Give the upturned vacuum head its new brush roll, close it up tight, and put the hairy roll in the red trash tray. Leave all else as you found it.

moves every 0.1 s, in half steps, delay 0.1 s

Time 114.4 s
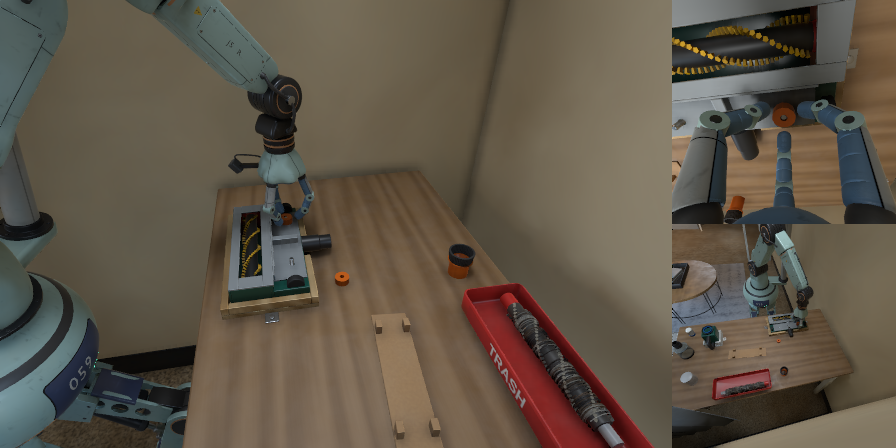C535 R473614424500600500536500593036t500474647i522513647m478513646e425494379

R500500500500390500500
R500500500500390500500
R500504500500390500500
R500508500500392500500
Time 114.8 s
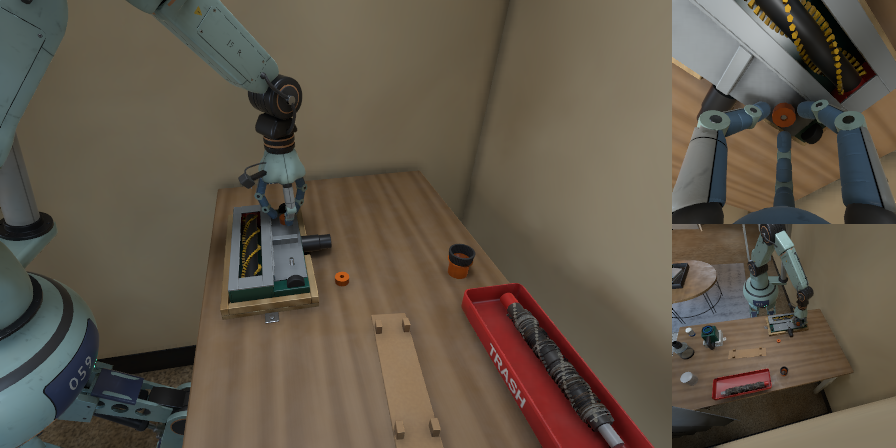C535 R473614424500600500455500589036t500474647i522513647m478513646e425494379

R500508500501390502500
R500508500501390502500
R500508500500392500500
R500504500500400500500
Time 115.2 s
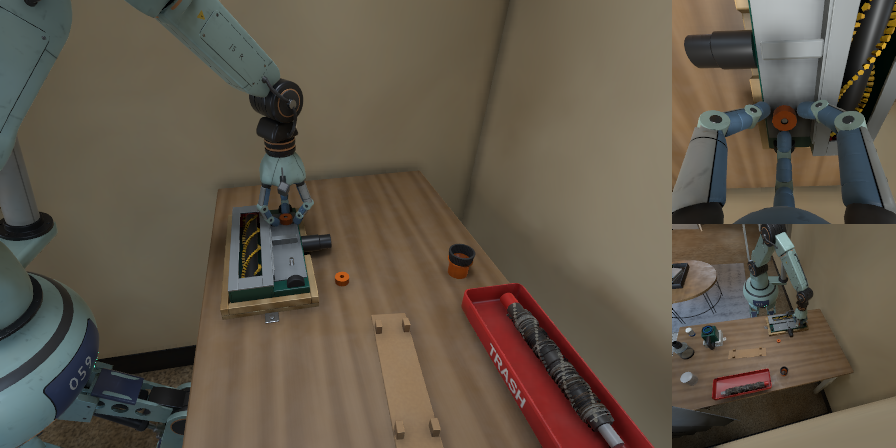C535 R473615424500600500404500527036t500474647i522513647m478513646e425495380

R500502500500438500500
R500500500500478500500
hold
hold
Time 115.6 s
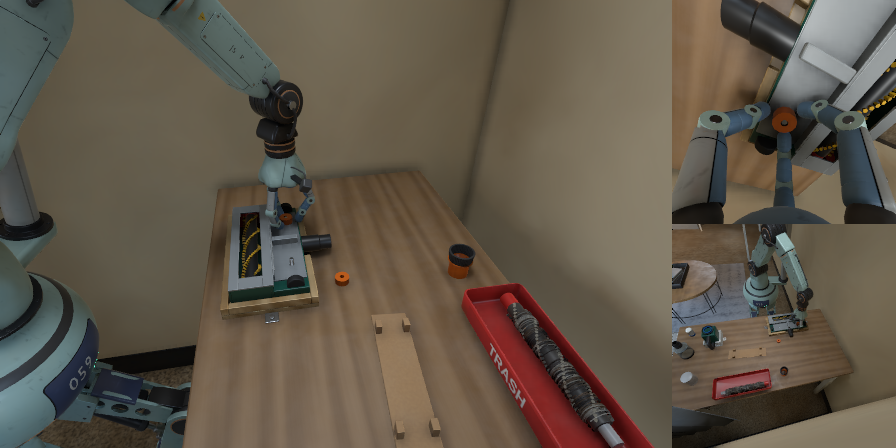C535 R473616424500600499401500489036t500474647i522513647m478513646e426495380

R499500498502504499500t500505500i495497500m503498500
R499500498500506500500
R500498500500504500500t500505500i495497500m503498501
R500500500t500505500i495497500m504498501
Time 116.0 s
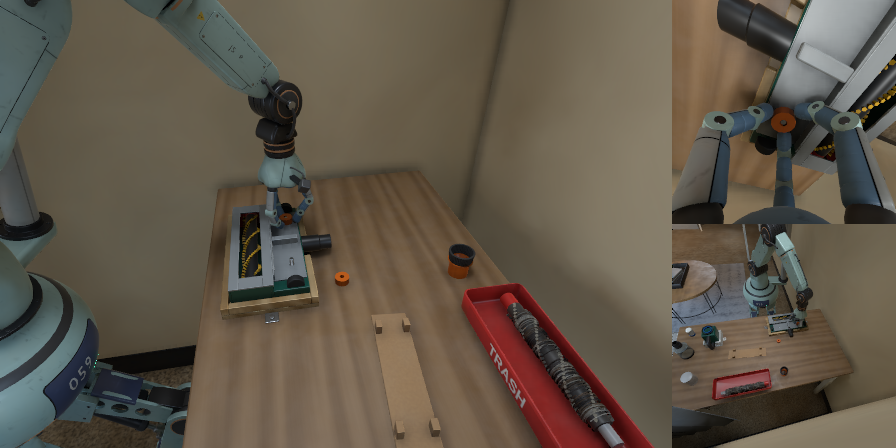C535 R473616423500600500400500491028t500478647i519510647m480512646e425495380

Rt500505500i499500500m504498500
R500500500500508500500t500501500m505497500
R500500500500550500500t500502499i497498499m502498499
R500500500500594500500t500508496i488493494m509494495
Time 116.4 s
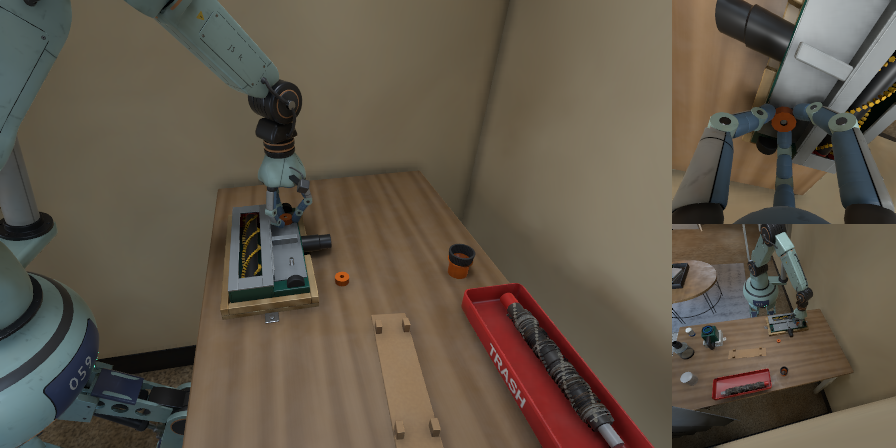C535 R473616423500600500400500500024t500480647i518510647m483511648e425495379

R500500500500612500500t500514493i482489490m515490490
R500500500500618500500t500519490i477487485m521486486
R502500499497618499500t500518491i478487486m520486487
R502500499497618499500
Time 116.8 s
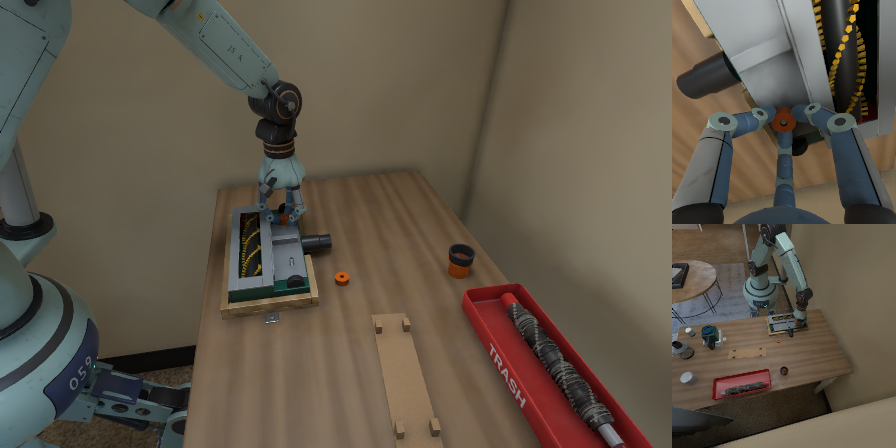C535 R473616423500600500433500574020t500482646i515509646m484511646e425495379

R500498500500618500500
R500498500500618500500m519486488
R502500499499618498500
R502500499499616498500
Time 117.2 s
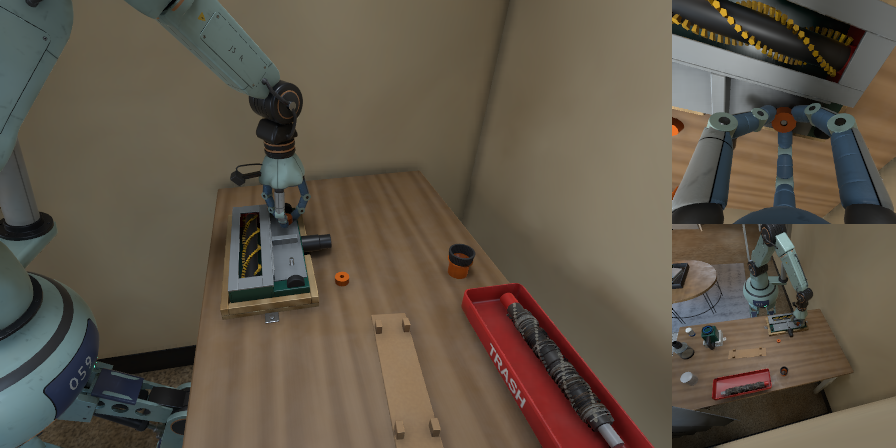C535 R473616424500600500517500599020t500482646i515509646m485511646e426495380

R499498498500616500500
R499498498500616500500
R501500497499618498500
R500500500499618498500
